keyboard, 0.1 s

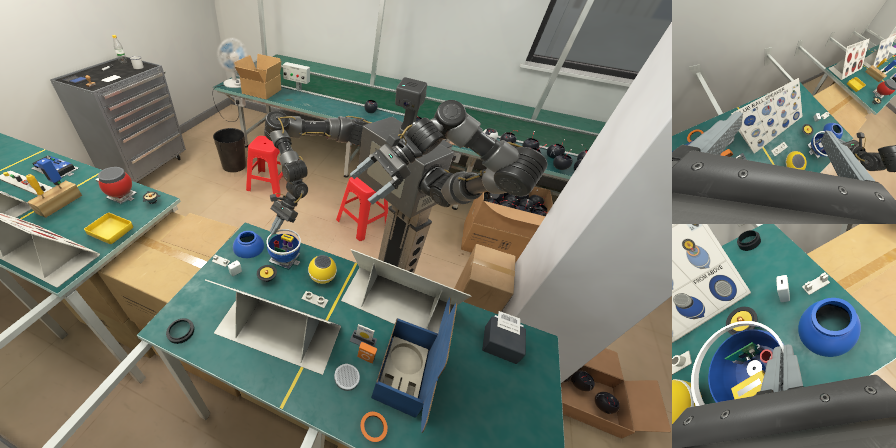R -211 1016 1024, -46 74 -49, -73 0 68, 2. L 108 559 752, -73 62 -29, -37 0 93, 110. Base. Camera 1140, 4 68 73, 100 -5 0

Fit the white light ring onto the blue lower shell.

R> a1 f1 x2
